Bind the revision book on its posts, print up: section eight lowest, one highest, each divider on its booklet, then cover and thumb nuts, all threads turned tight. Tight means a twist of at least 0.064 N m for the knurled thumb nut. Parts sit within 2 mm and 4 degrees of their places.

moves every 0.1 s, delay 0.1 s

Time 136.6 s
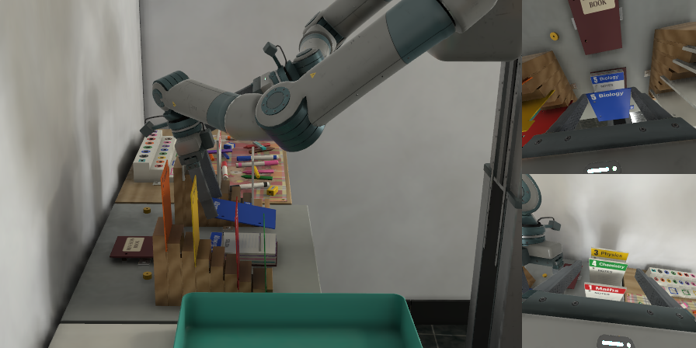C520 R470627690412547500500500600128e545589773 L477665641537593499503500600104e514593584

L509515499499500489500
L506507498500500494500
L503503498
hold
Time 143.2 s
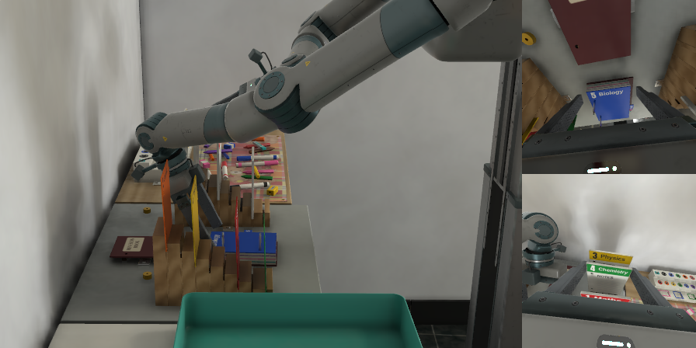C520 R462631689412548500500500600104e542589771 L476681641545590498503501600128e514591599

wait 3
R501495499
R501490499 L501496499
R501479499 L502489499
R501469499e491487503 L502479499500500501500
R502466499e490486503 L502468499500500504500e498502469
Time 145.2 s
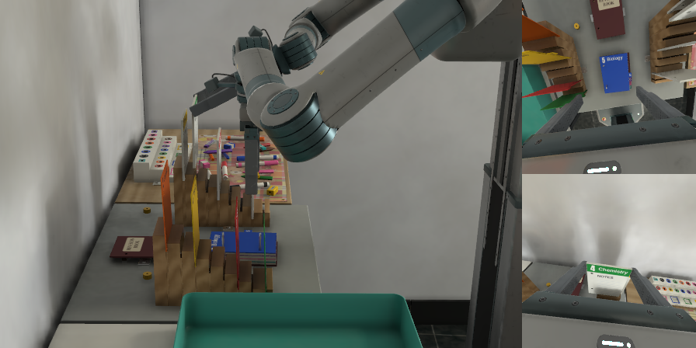C520 R462618680412548500500500600104e532589761 L500644629495600500502500600128e521590544

R502500430500500496500e470519431 L528499447500499518500
R501503431500500491500e470513429 L520499448500500518500
R501507432500500485500e470507428 L510499450500500518500
R501510438500500480500e473502432 L503499454500500519500
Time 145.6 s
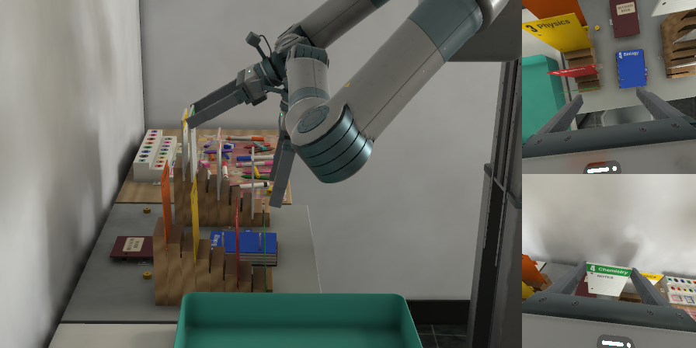C520 R462618657415553500500500600104e522595737 L509644612473596500501500600128e533589525

R501513450500500477500e479498443 L498499459500499519500
R502515465500500475500e485496458 L496499467500500519500
R503518481499500475500e490495473 L494499477500500519500e535503476
R503520493499500475500 L493499486499500520500
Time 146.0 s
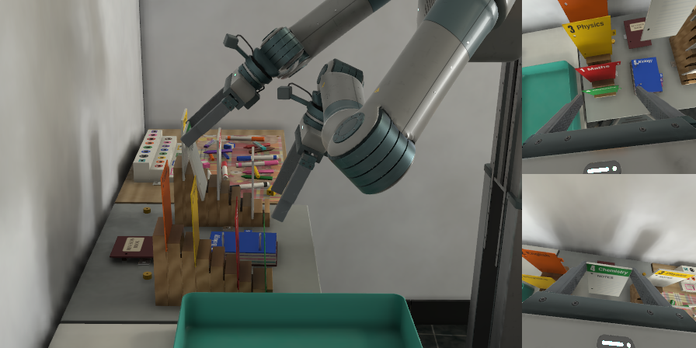C520 R461623640432574501501499600104e516594721 L508644598453588501501500600128e545588513

R504522500499501475500 L497499493499499520500
R504524502499501475500 L501500497500499520500
R506526502499501475500 L505503498500499520500
R507527501500500475500 L508507498500500520500
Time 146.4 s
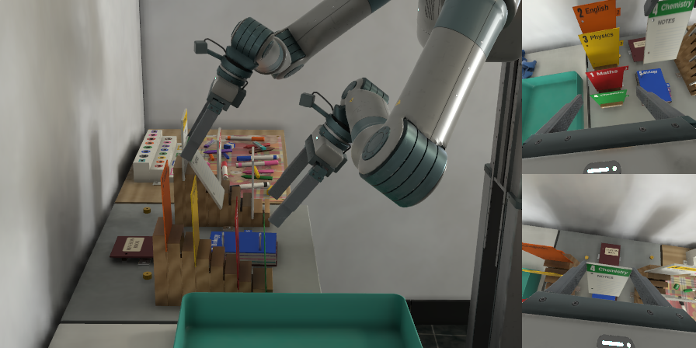C520 R462631640457590501501500600104e514593717 L507645595435576500500500600128e555593511

R509528501500500475500 L510510499500500520500
R510530502500500475500 L509512499500500519500
R511531502499501476500 L507511501500500517500e519513503
R513533502499501476500 L504509501500500514500
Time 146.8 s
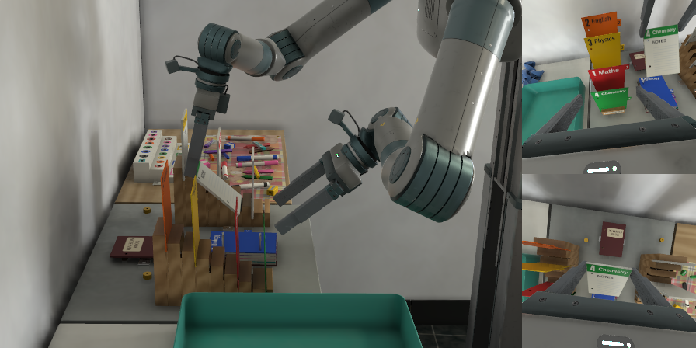C520 R465642639485599501501499600104e514593712 L509648594420559500500500600128e565598511

R515534502499501476500 L502506502500500509500
R517535502499500475500 L501503501500500505500
R519536502499500475500
R521536502499500476500
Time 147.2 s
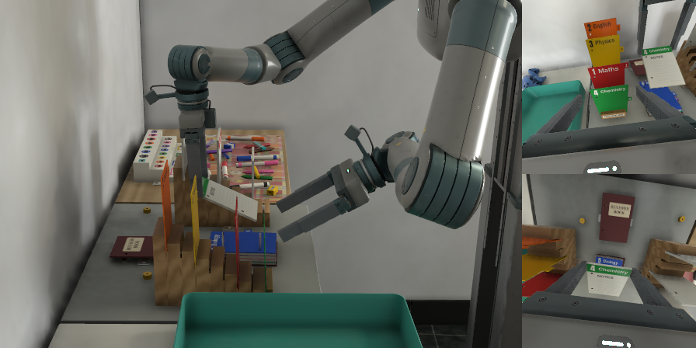C520 R470654640514599500502500600104e514594705 L510651594414551500500500600128e567600512

R522536502499501476500 L501499501500500501500
R522533502500501478500
R519525501500501483500
R514516501500500489500
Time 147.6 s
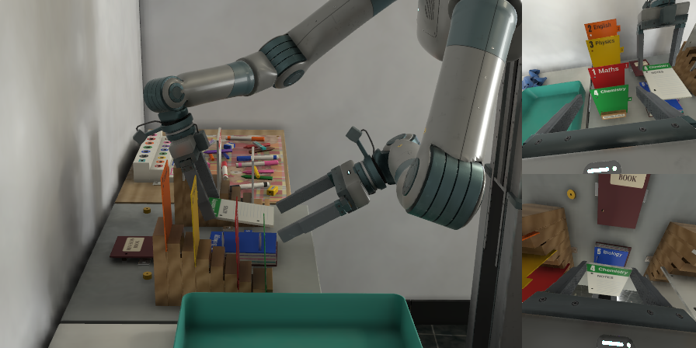C520 R476666640541591499503500600104e513593695 L510651594413550500500500600128e567600512

R508508501
hold
L501499501
hold
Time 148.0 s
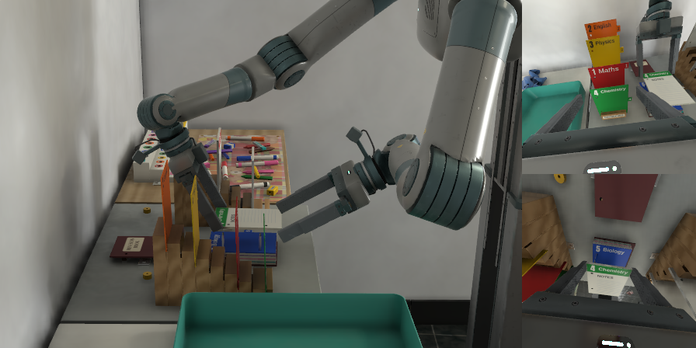C520 R479669640547588499503500600104e514593692 L510651594413550500500500600128e567600512

hold
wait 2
R501498502 L501499502
R500498503
hold
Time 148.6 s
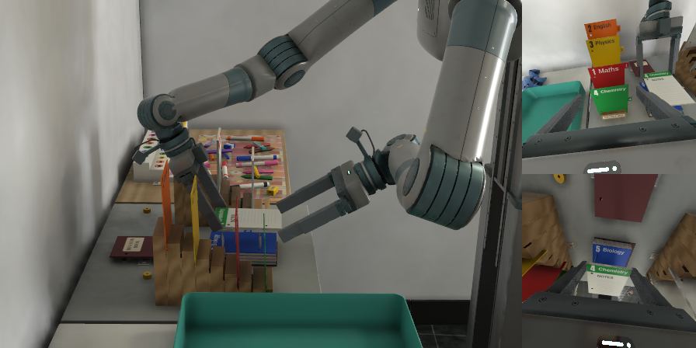C520 R479669640547588499503500600104e513593693 L510651594413550500500500600128e567600512

L501500502
hold
hold
L501499501
R501499501 L500499501
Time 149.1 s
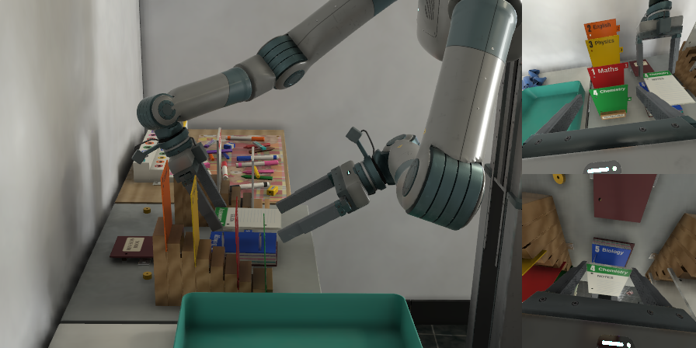C520 R479669641547588499503500600104e513593693 L510651595413550500500500600128e567601512

R500500501 L499500501
R498501501 L497501501
R497502501500501500500 L496502501
R496502501 L495503500
R496502501 L495503500
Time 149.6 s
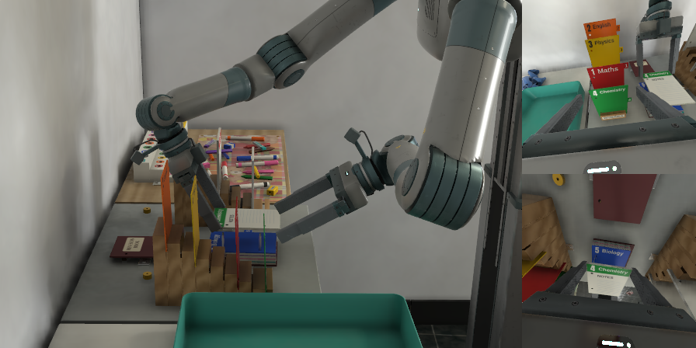C520 R478670641547588499503500600104e513592691 L508652595413550500500500600128e567601512

R496502501 L495503500
R497503501 L495502501
R499504501 L495502501
R500505501 L495502501
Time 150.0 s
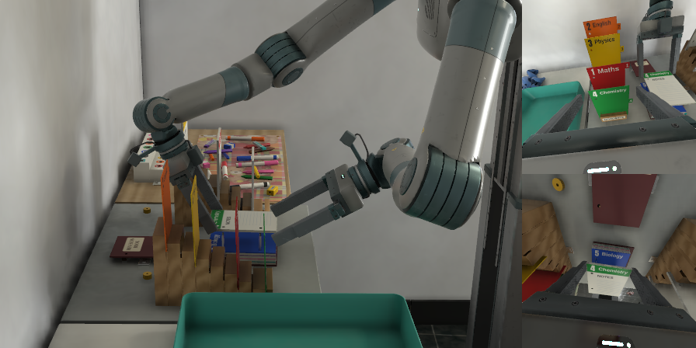C520 R476671641547588498504500600104e512591689 L506653594413550500500500600128e566600512

R501505501 L495502501
R501505501 L495502501
R501504501 L495502501
R500503501 L495503501
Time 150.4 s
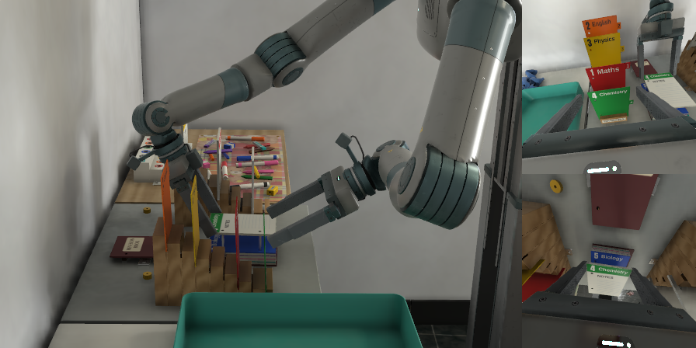C520 R476673641547588498504500600104e512591688 L504654594413550500500500600128e565600513

L496502501
R501499501
R502499501
R503499501 L500500501
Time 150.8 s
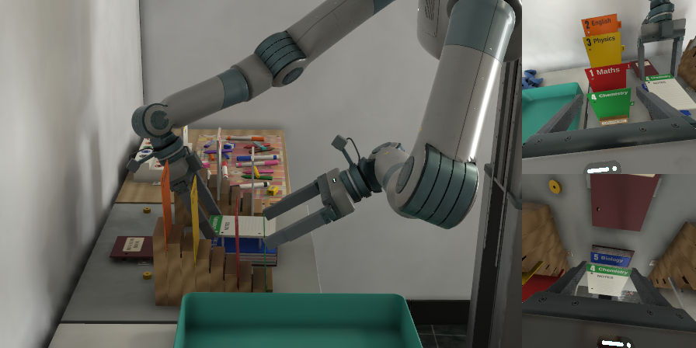C520 R476674641547588499504500600104e512590687 L503655594413550500500500600128e565600513

R504499502
R503499502
R501499502
R499499501
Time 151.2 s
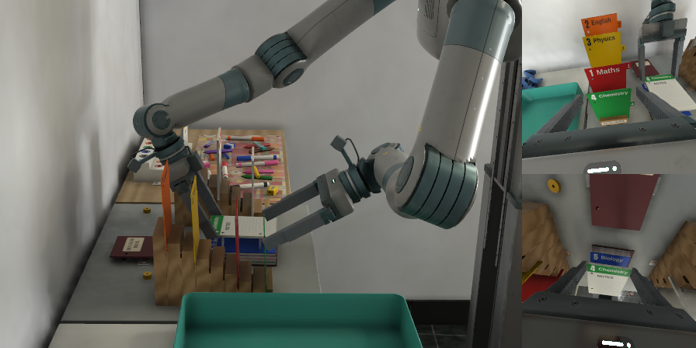C520 R476674641547588498504500600104e513591688 L503655594413550500500500600128e565600513

R498499500
R500499499
R502499500
R504499501
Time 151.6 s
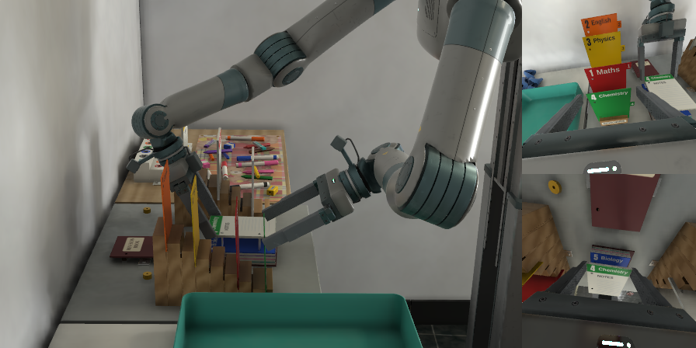C520 R475674641547588499504500600104e512590687 L503655594413550500500500600128e565600513

R505499502
R503499503
R501499502
R498499501
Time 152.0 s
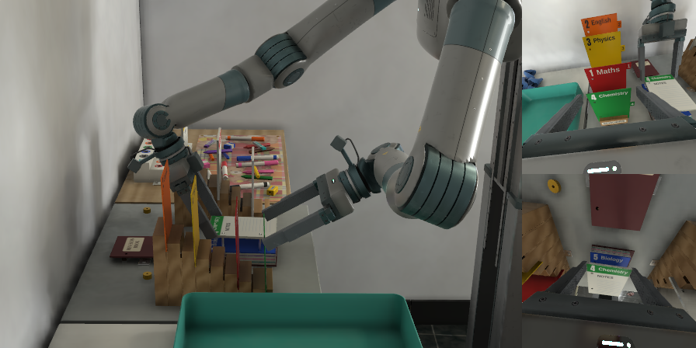C520 R476674641547588498504500600104e513591688 L503655594413550500500500600128e565600513

hold
R500499500
R502500500
R502501501
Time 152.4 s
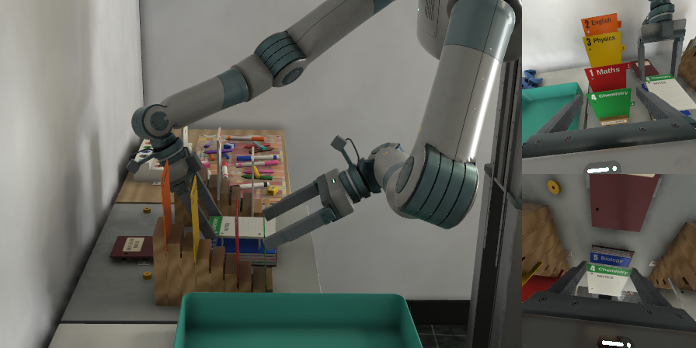C520 R475674641547588499504500600104e512590687 L503655594413550500500500600128e565600513

hold
R502501501
R502500501
hold
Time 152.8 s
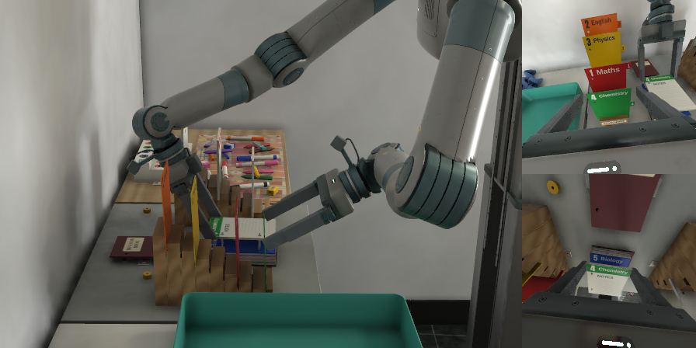C520 R476675641547588498504500600104e512591686 L503655594413550500500500600128e565600513

hold
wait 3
R502498502
hold
hold
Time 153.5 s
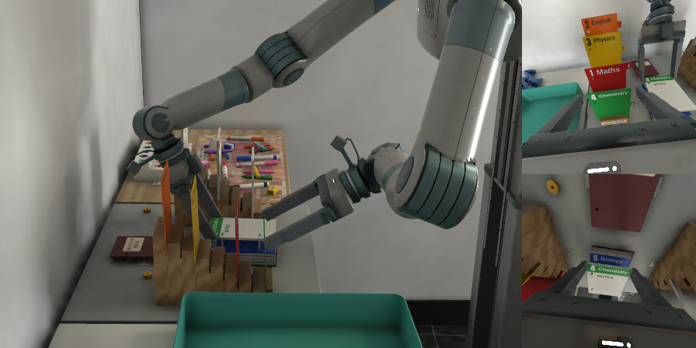C520 R476675641547588498504500600104e513591687 L503655594413550500500500600128e565600513

hold
R502506501500500501500
R502512501500500502500
R502515501500500503500
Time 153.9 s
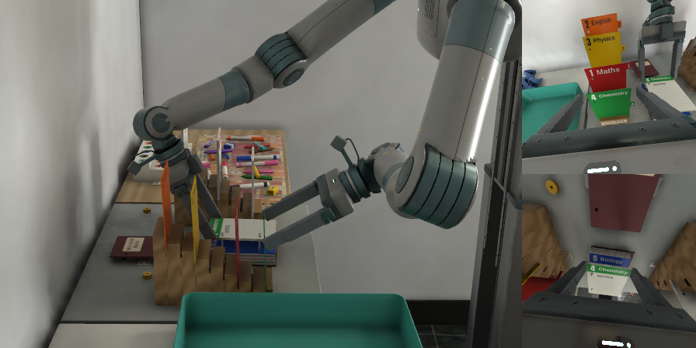C520 R476677641546589498504500600104e513591687 L503655594413550500500500600128e565600513

R501512501
R501508501
hold
hold
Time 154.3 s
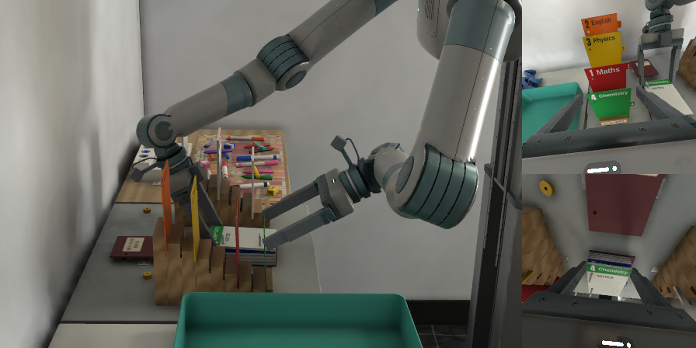C520 R476681641544590498504500600104e514592686 L503655594413550500500500600128e565600513

hold
hold
R502498501500500501524 L501499501500500500468
hold
hold
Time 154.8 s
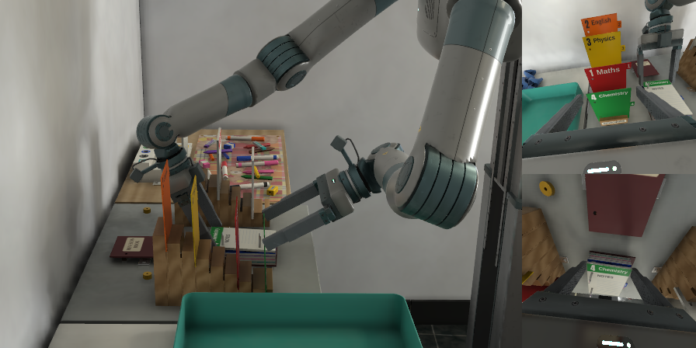C520 R476681641544590498504500600128e514593686 L503655594413550500500500600104e565600513

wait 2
R501499501
L501497501
L501494501
R501495501 L501486501e494495498
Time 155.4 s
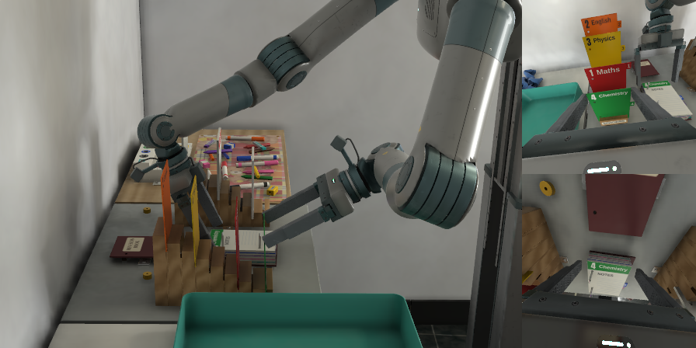C520 R476681641544590499504500600128e514593686 L503655594413550500500500600104e565600513

R502488501 L501475501e492492496
R501477501500500501500e497499516 L501464501e491490495
R502465501500500504500e497502527 L501456501e491490494
R501456501500500508500 L501455502e491491496
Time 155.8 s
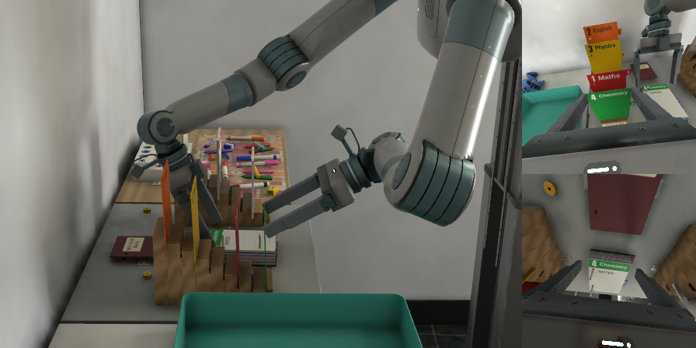C520 R476676641543590499504500600128e514593692 L503647594414550500500500600104e562598511

R502451502500499512500 L501460503e491493498
R503449502500499515500 L501471511e489502508
R502448502500499517500e497496537 L501483524e486514522
R502448504500500518500e490485539 L500492540499500500500e480526540
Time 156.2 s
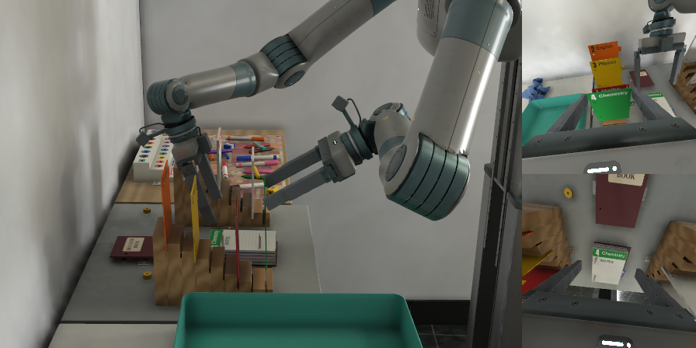C520 R476658641527596499503500600128e514595705 L503634597414550500500500600104e559598513

R501448509500500518500e484474543 L498496553500500498500e475532554
R502448518500500517500e482467548 L494499562500500493500e469531564
R501448529500499517500e482460554 L488501566500500487500e463525569
R501448539500499517500e487459558 L484503566500501482500e459516571
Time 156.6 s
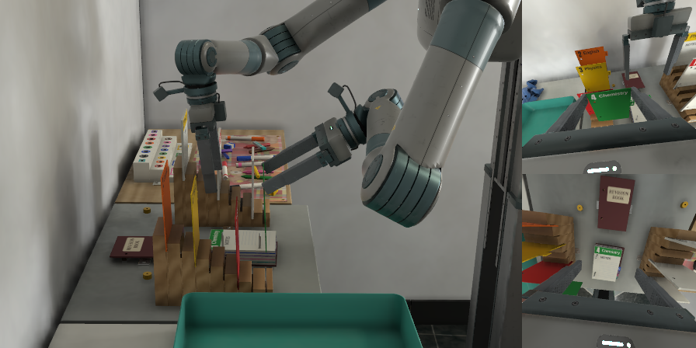C520 R476643644508600500503500600128e509585721 L501634613416554500500500600104e550608533

R500449547500499518500e495463559 L481505565500501479500e459509570
R498452551500500518500 L481506557500501478500
R494457552500500518500 L481507545500501477500
R491466552501500518500 L481509530500501477500
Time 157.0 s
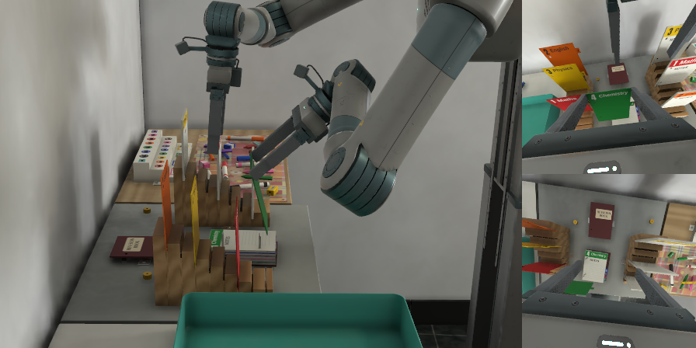C520 R475625662484599500502501600128e509575741 L494636636433574500500501600104e537610555

R488477551501500518500 L482512516501501477500
R486487549501500518500 L482514507501501477500
R485493546501499518500 L483515502500501477500e483488508
R485497541501499518500 L484516501500501477500e482488509
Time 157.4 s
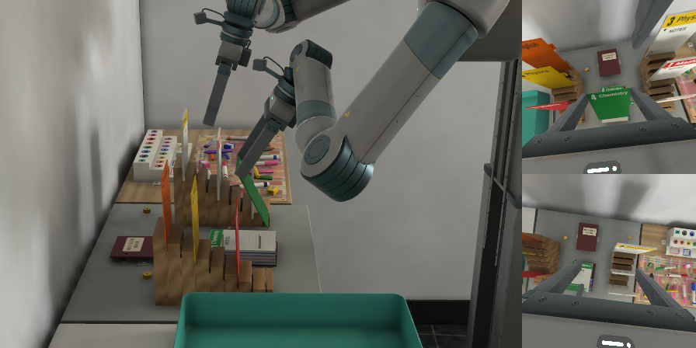C520 R471620677466594500502500600128e517571759 L488640640453588500501500600104e532608561

R484498534501499519500 L486517500500500477500
R485499526500500519500 L488519500500500477500
R488499516500500519500 L489520500500500477500e483488513
R491499509500500519500e521515512 L490522500500501477500e479482512
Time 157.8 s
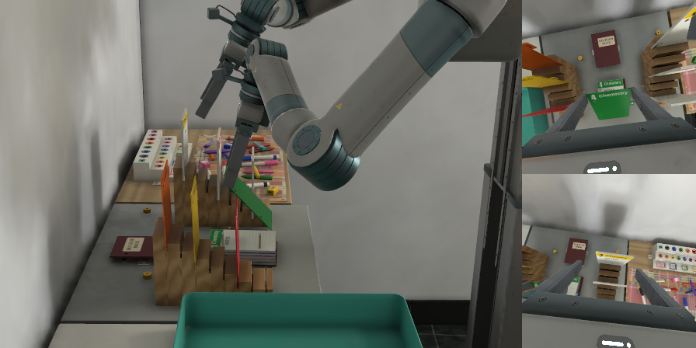C520 R465619689444583500501500600128e526572769 L482647640482598500502501600104e526604565

R494500504500500519500 L490522499500501477500e478480513
R497501501501499519500 L492523500500500477500e481483518
R499503499500499519500 L494524500500500477500
R501504499500499519500 L496525500500500477500
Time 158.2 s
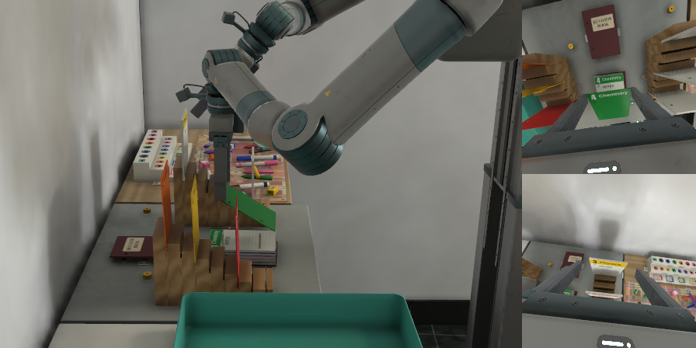C520 R463620690430571501501500600128e532578771 L479655640506600499503501600104e520599571

R501505499500500519500 L497525500500500478500
R501506499500500518500 L499525500500501478500
R501505499500500515500 L500525500499501479500
R502504499500499512500 L502522500499500482500
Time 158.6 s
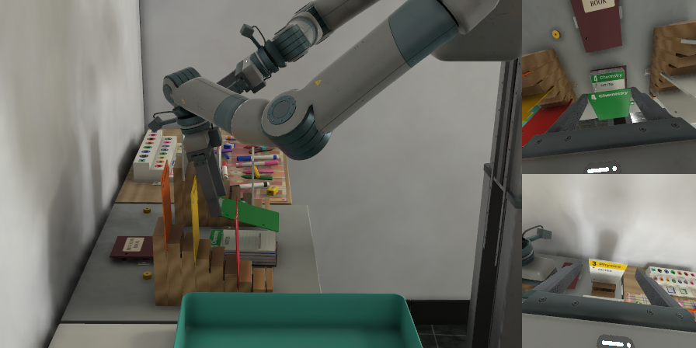C520 R463622690415553500500500600128e539585772 L478665641536593499504500600104e515595583

L503516499499500487500
R502500499500500504500 L503509499500500493500
R502499498500500502500 L502504498500500497500
hold
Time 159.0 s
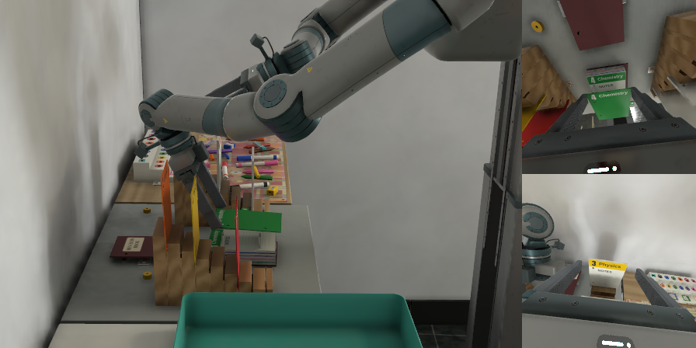C520 R463623690412548500500500600128e542587772 L479669641546589498504500600104e514592591

R501499498
hold
hold
hold
hold
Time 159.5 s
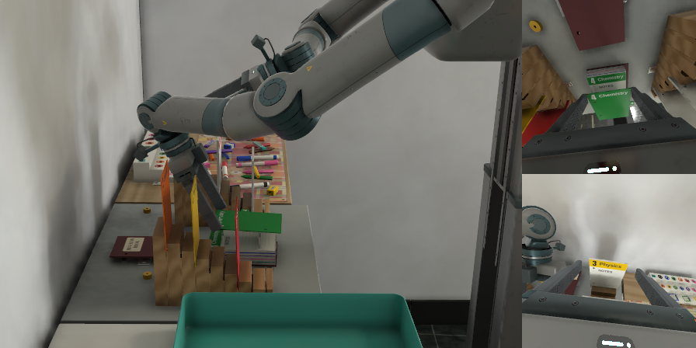C520 R463623690412547500500500600128e542587772 L478669641547588498504500600104e513592591

R501499497 L502498498
L502498497
hold
hold
hold
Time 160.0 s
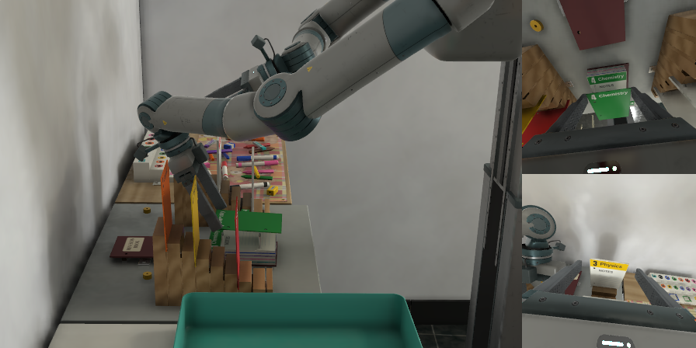C520 R463623689412547500500500600128e542588772 L479669641547588498504500600104e514592591

hold
R499500499 L500500499500500499500
R497501499 L499500499
R495501499 L498500500500500498500
R495502499 L498501500
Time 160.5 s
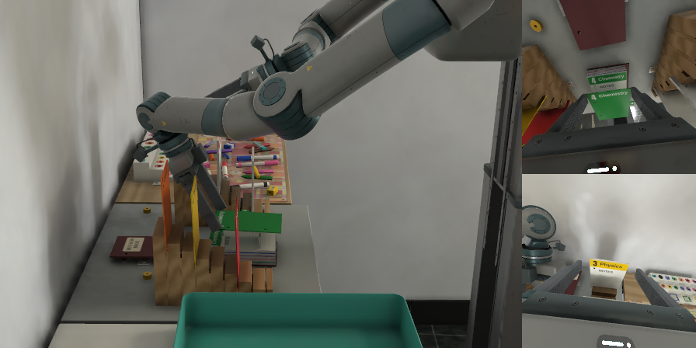C520 R462624689412547500500500600128e541588771 L478669641548588498504500600104e513591592

R495502499 L498501500
R495502499e494497498 L498501499500500499500
R495502499 L497500499500500498500
R495502499 L497501499
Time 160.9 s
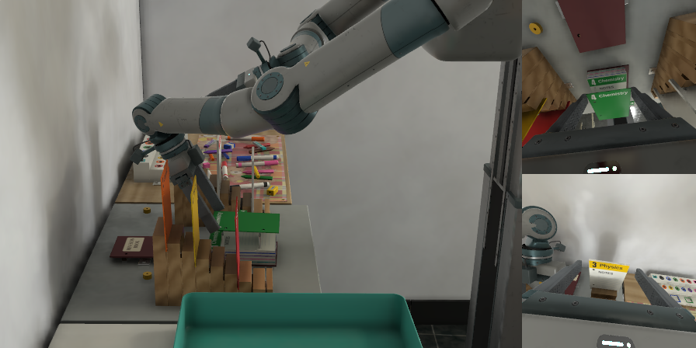C520 R460625689412547500500500600128e540587771 L477670641549587498504500600104e512589596

R495503499500500499500 L498502499
R495502499 L499504499
R495502499 L500505499
R495502499 L501505499
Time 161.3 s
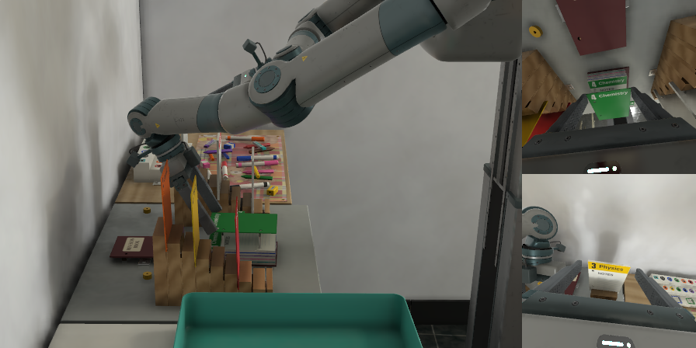C520 R458626689412548500500500600128e540587771 L476672641550586498504500600104e511588599

R494502499 L501505499
R494502499 L501504499
hold
L500501499
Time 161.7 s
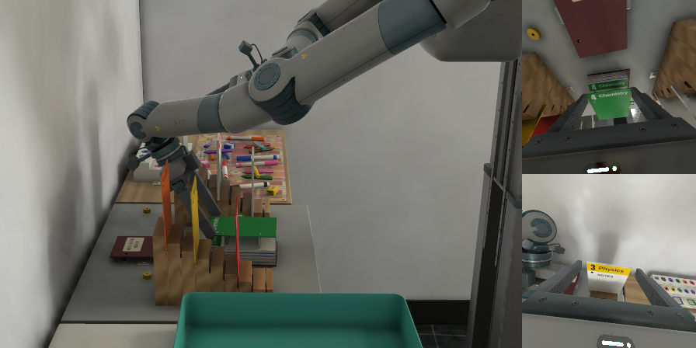C520 R456627689412548500500500600128e539587770 L476674641550586498504500600104e511587601

L501500498
L503499498
L504499498
L505499499
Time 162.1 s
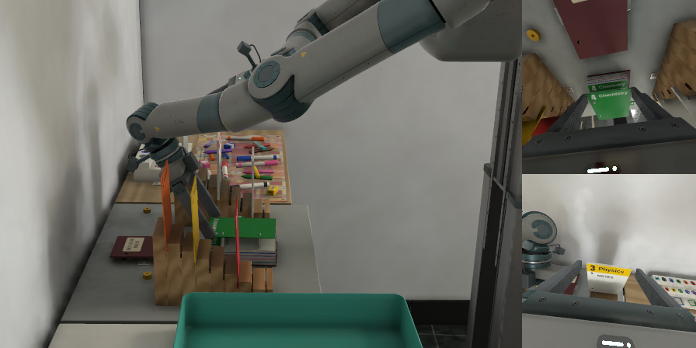C520 R455627689412548500500500600128e539587770 L476674641550586498504500600104e511587601

L503499500
L501499500
R501499499 L500499500
L499499499500500500500
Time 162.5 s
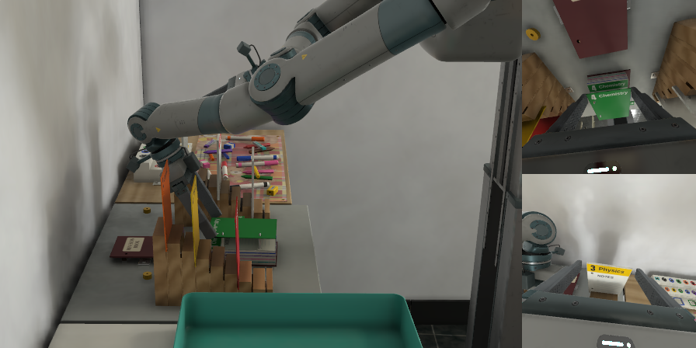C520 R455627689412548500500500600128e539587770 L476674641550586498504501600104e511587602

L500499499
L502499498
L504499498
L505499499
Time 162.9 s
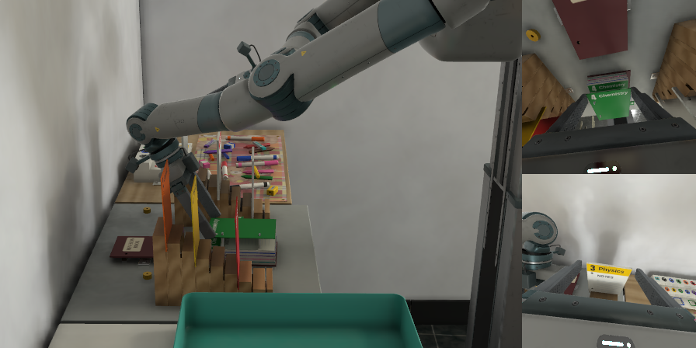C520 R455627689412548500500500600128e539587770 L475674641551586497504501600104e511587602

hold
L502499500
L500499499
L499499499
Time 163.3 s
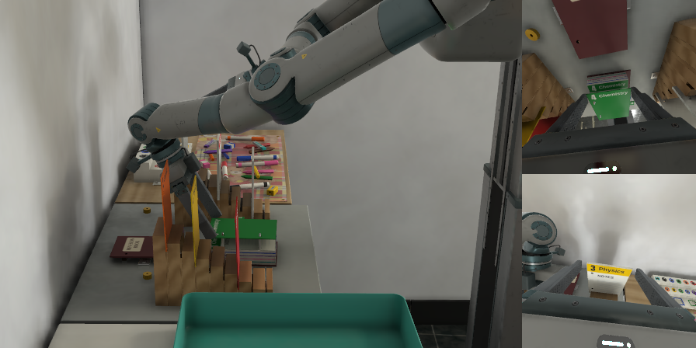C520 R455627689412548500500500600128e539587770 L476674641551586497504501600104e511587602

hold
L502499498
L503500498
L503501499
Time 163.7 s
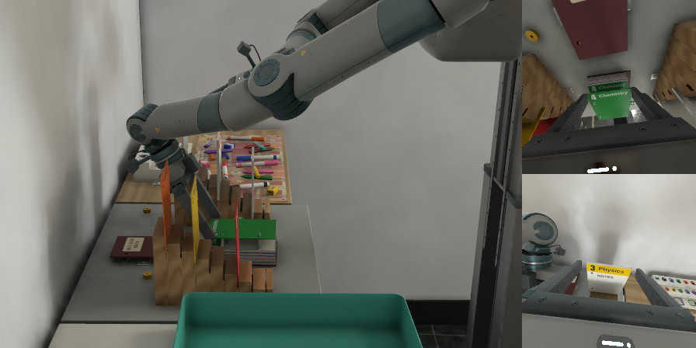C520 R455627689412548500500500600128e539587770 L475675641551586497504501600104e511586603

hold
hold
hold
hold
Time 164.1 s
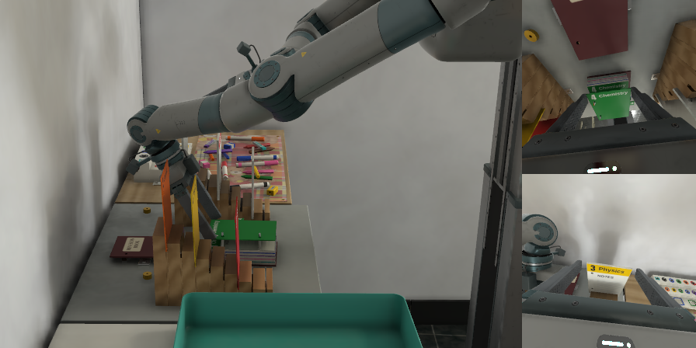C520 R455627689412548500500500600128e539587770 L476675641550586497504501600104e511586603

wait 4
L503503499500500501500
L502508499501500503500
L502511499501500504500
L502509499
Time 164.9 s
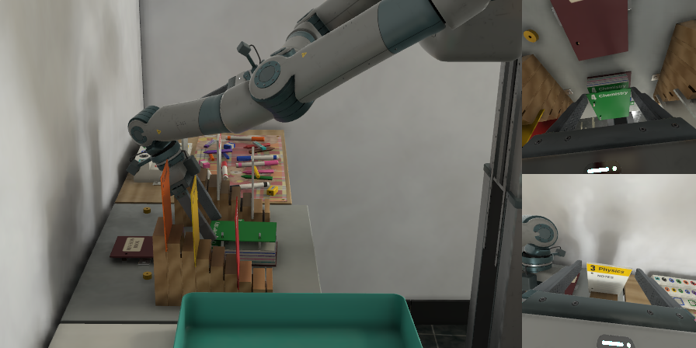C520 R455627689412548500500500600128e539587770 L475678641548587498504500600104e512588602

L502505499500500502500
L502502499
hold
hold
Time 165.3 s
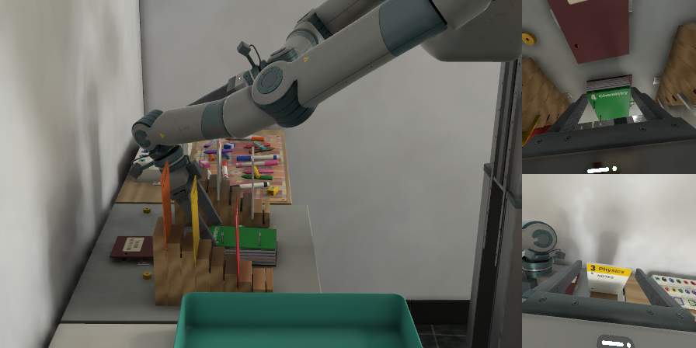C520 R455627689412548500500500600128e539587770 L476679641547588497504501600104e513589602

hold
R501499499500500500468 L502498499500500500524
hold
hold
hold
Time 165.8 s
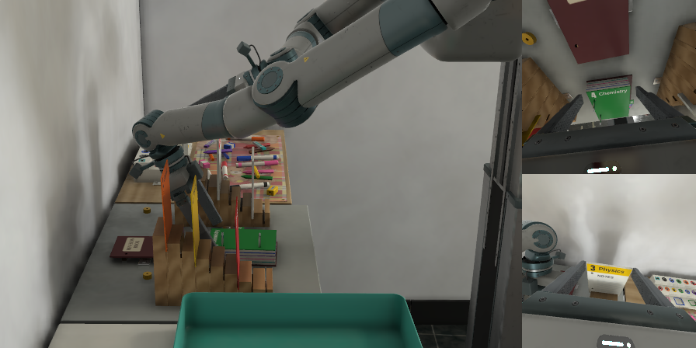C520 R455627689412548500500500600104e539587770 L476679641547588497504501600128e513589602

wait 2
R502497499 L502497498
R502494499 L502495498
R501485499 L502486499501500501500
R501475499 L501471499501500503500
